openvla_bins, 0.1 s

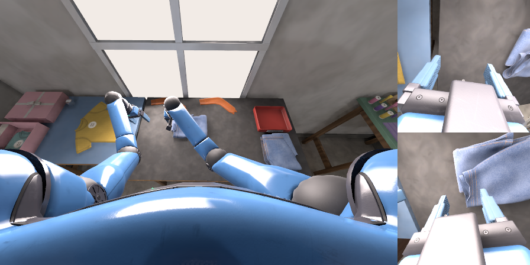R -152 -75 821, -14 24 96, 99 5 13, 65. L -373 -77 861, 24 40 88, 97 -11 -22, 90. Base. Head 0 62. Camera 815, 0 -47 -88

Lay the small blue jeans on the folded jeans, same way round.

145 126 128 127 126 129 183 128 128 128 128 128 128 244 128 128 128 128 128
